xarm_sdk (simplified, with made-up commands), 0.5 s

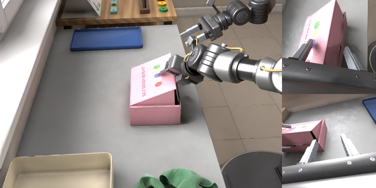R 388 -158 150, 91 10 -40, 11 -99 -1, 60. L 467 30 112, 33 -67 -67, -87 5 -49, 80. Base. Camera 629 1055 775, -4 -82 -58, -100 7 -3
right.set_servo_cartesian([388.5, -158.1, 150.3, -179.2, -66.3, 5.5])
right.set_gripper_position(462)
left.set_servo_cartesian([467.5, 30.3, 112.1, -144.0, -34.3, -115.9])
left.set_gripper_position(618)
base.move(0.0, 0.0, 0.0)

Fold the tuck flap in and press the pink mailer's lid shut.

right.set_servo_cartesian([388.8, -158.1, 150.0, -179.2, -66.2, 5.5])
left.set_servo_cartesian([449.1, 31.1, 82.2, -154.9, -37.1, -109.8])
base.move(-0.1, 0.0, 0.0)
